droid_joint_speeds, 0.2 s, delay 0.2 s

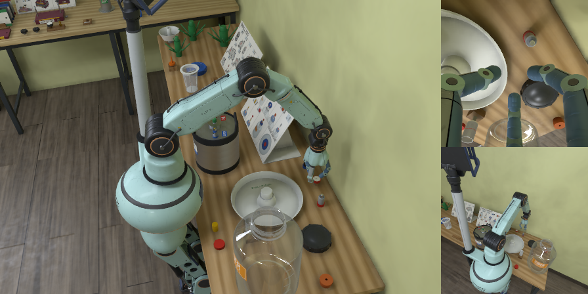R joints 6 49 88 1 39 66, 557 -55 184, 0 0 -100, 31 -95 0, 38, tips 0 -27 147, 23 13 147, -23 13 147. Torso joints 318. Base. Camera 15 -1169 1460, 11 73 -67, 98 -21 -6

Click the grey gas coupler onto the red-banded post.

[0.02, 0.03, -0.05, 0.00, 0.01, -0.05, 0.74, 0.000, 0.000, 0.000, 0.000, 0.000, 0.000, 0.000, 0.000, 0.000, 0.000, 0.000, 0.000, 0.00]
